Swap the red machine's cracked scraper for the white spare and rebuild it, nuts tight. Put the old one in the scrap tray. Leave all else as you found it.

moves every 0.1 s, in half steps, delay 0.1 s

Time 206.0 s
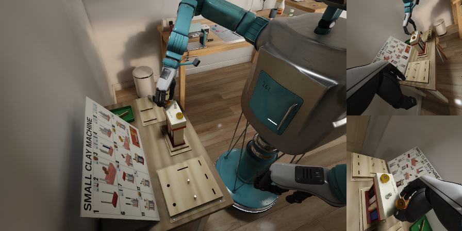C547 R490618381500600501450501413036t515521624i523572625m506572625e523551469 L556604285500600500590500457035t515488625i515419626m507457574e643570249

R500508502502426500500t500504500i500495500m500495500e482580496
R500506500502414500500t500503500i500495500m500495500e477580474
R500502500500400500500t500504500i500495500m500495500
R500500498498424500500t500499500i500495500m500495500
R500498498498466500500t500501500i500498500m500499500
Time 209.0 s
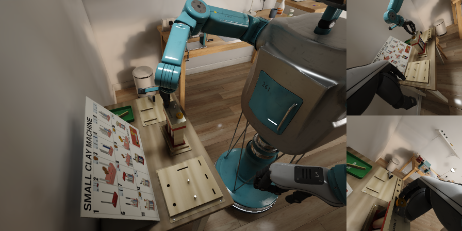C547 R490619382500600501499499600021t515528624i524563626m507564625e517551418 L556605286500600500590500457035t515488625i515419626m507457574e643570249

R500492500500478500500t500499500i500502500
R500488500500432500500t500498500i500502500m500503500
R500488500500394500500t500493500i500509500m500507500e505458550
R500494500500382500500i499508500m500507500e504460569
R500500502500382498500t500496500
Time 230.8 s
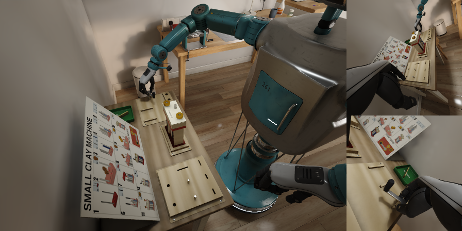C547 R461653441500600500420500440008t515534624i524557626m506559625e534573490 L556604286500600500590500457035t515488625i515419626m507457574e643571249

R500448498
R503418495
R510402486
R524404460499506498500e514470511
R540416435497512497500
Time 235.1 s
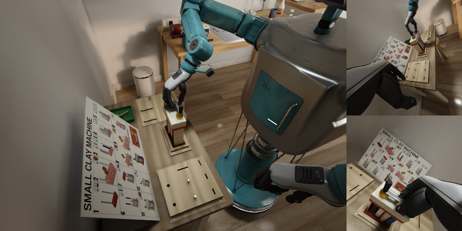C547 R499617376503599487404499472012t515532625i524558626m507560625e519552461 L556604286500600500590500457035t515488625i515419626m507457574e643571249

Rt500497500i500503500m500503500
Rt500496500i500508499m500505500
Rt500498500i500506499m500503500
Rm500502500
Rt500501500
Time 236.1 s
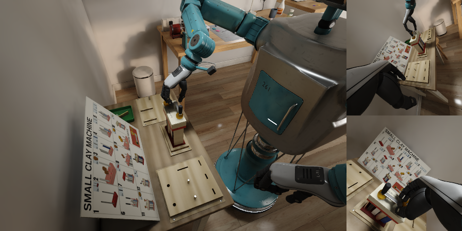C547 R499612376500600497405499469023t515527624i524566625m507566625e519548458 L556604285500600500590500457035t515488625i515419626m507457574e643571249

R475498492e499492485
R479504495
hold
hold
hold
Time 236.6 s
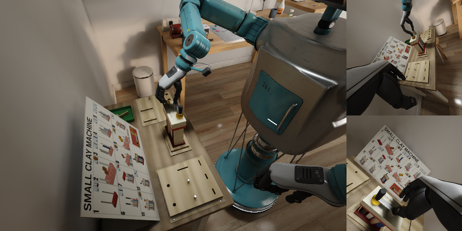C547 R494611375500600500405500468024t515527624i523566625m507566625e519547455 L556604286500600500590500457035t515488625i515419626m507457574e643571249

hold
R500504500
R500510500
R500512500
R500512500
R500516500502500500500
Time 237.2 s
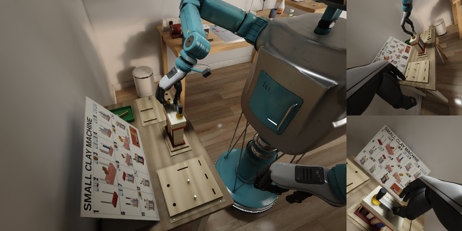C547 R494612374500600499405500468023t515528624i523566625m507566625e519547455 L556604286500600500590500457035t515488625i515419626m507457574e643571249

R500520502
R500526502
R500530502
R500534502t502499501
R496502499500500500500
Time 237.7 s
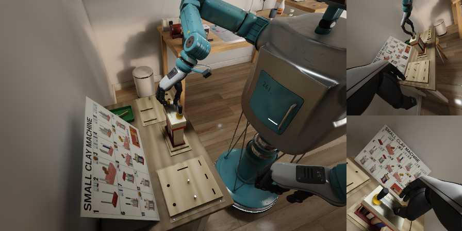C547 R495613374500600499405499468023t513528624i523566625m507566625e518548454 L557604286500600500590500457035t515488625i515419626m507457574e643571249

R496502501t503498501
Rt503498501
Rt501500500
hold
R500504500
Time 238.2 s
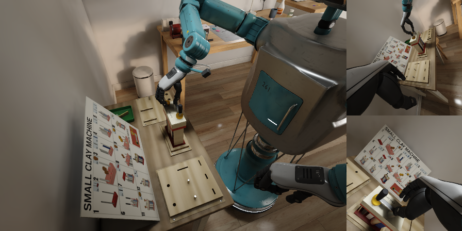C547 R494612374500600499405500468024t515527624i523566625m507566625e518548454 L556604286500600500590500457035t515488625i515419626m507457574e643571249

hold
hold
R503498503502500500500
R509492504
R517488506
R528492513
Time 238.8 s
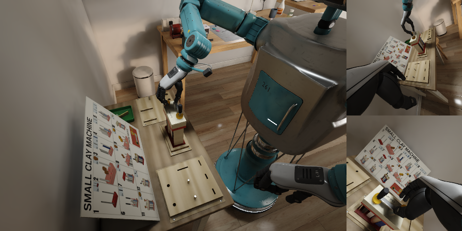C547 R495611375500600500405500468024t516527624i523566625m507566625e519547455 L556604286500600500590500457035t515488625i515419626m507457574e643571249

R524498512t499500500
R511500505
hold
hold
hold
R500514500500498500500
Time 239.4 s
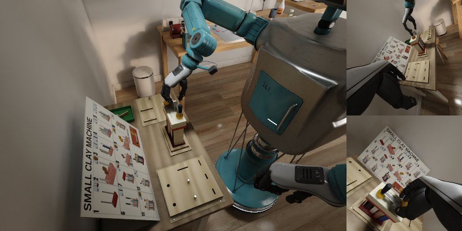C547 R499611377500600500405500468024t515527624i523566625m507566625e519547456 L556604286500600500590500457035t515488625i515419626m507457574e643571249

R500526498t500503500i500498500m500497500
R499532498500498500500t500505500i500496500m500495500
R500528498t500505500m500495500e496508493
R500516500500498500500t500505500i500496500m500495500
R500506500t500504500i500496500m500495500
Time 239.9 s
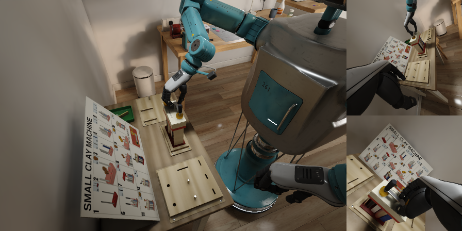C547 R499617376500600500406500467016t515531624i523563625m507562625e518549455 L556604286500600500590500457035t515488625i515419626m507457574e643571249

Rt500502500i500496500m500495500
Rt500499500i500496500m500500499
Rm500501499
Rt501509497i500498499m499496498
Rt501517495i499496498m499492498
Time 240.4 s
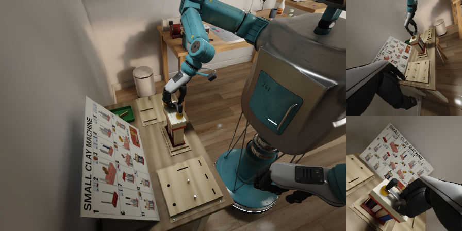C547 R499617376500600500406500466013t515531625i524558625m507560625e518549455 L556604286500600500590500457035t515488625i515419626m507457574e643571249

hold
Rt501513496i499495498
Rm500493497
R500496500
R500492500
R498488500
R498486500t501514495i499494498m500492496
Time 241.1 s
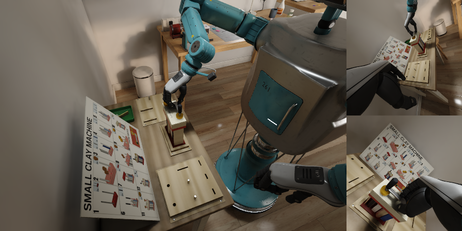C547 R499617376500600500406500466009t515534624i524559625m506558625e518549456 L556604286500600500590500457035t515488625i515419626m507457574e643571249

R500500500t501516495i499493498m500491496
Rt501517494
Rm499491496
hold
hold
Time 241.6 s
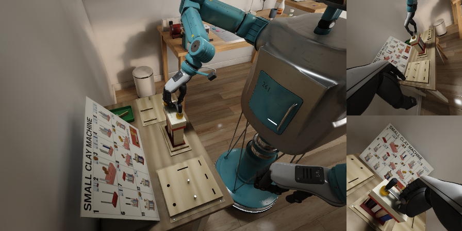C547 R499617376499600500406500466009t516534624i524558625m507558625e518549456 L556604286500600500590500457035t515488625i515419626m507457574e643571249

hold
Rt501512496i499495498m499493497
Rt500503499i500499499m500498499
Rt500499500i500501500m500501500
Rt500499500i500501500m500502500
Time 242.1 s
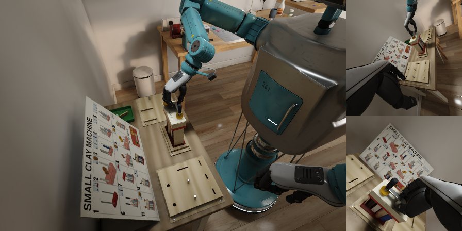C547 R499617376499600500406500466009t516534624i524559625m506558625e518549456 L556604286500600500590500457035t515488625i515419626m507457574e643571249

Rt500499500i500502500m500502500
Rt500498500i500503500m500502500
Rt500495500i500505500m500506500
Rm500505500
Rt500498500
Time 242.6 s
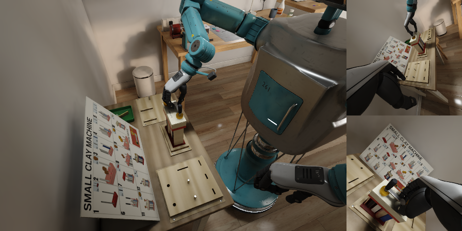C547 R499617376499600500406500466017t515530624i524563625m506562626e518549456 L556604286500600500590500457035t515488625i515419626m507457574e643571249

hold
R500496500t500498500i499502501m500502500
R500478500i499502500
R500458500t500497500i500502500m500502500
R500442500498500500500t500496500i500503500m500503500
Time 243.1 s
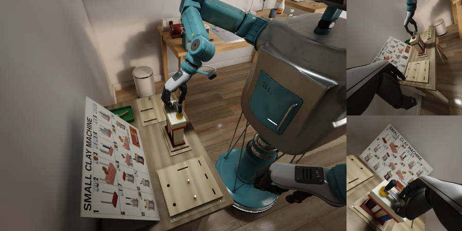C547 R499615376500600500406500466025t515527624i524567626m506567626e519548456 L556604286500600500590500457035t515488625i515419626m507457574e643571249

R500438502t500498500
R497444512t500496500i500505500m500505500
R496454528t500498500i500502500m500502500e519482531
R490470559t500495500i500505500m500505500e527496560
R485486589500502500500t500498500i500502500m500502500e535516586
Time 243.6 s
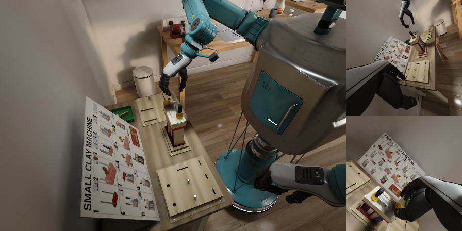C547 R499600379500600499406500466034t515523624i524571625m506572626e523543461 L556605285500600500590500457035t515488625i515419626m507457574e643571249

R481494607t500494500i500506500m500506500e542536600
R480496612t500498500i500502500m500501500e552542601
R480498610t500493500i500506500m500506499
R482498603500502500500t500498500i500502500m500501499
R485498581t500494500i500505500m500505500
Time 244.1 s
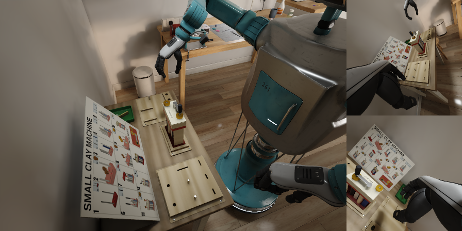C547 R494598406500600499406499467044t515517624i524577626m506577626e535552486 L556604286500600500590500457035t515488625i515419626m507457574e643571249

R491498555502502499500
R496500526m500503500
hold
hold
hold
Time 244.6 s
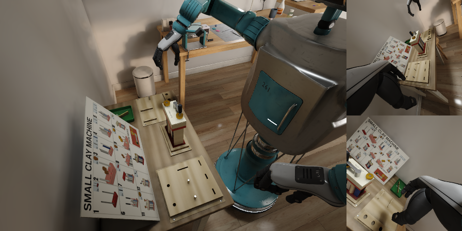C547 R492598419500600499405500468055t515512624i524582626m506582625e542559495 L556604285500600500590500457035t515488625i515419626m507457574e643571249

R500500500
hold
hold
hold
hold
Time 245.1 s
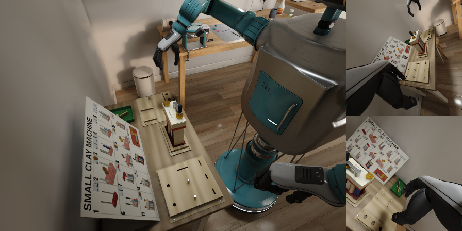C547 R492598419500600500405500468055t515512624i524582626m506582625e542558495 L556604286500600500590500457035t515488625i515419626m507457574e643571249

hold
hold
hold
hold
hold
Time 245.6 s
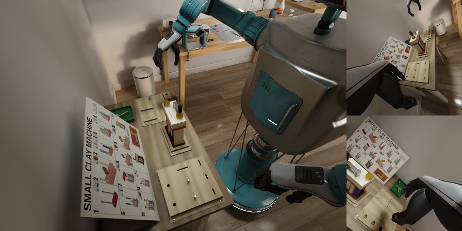C547 R492598419500600500405500468055t515512624i524582626m506582625e542558495 L556604286500600500590500457035t515488625i515419626m507457574e643571249

done
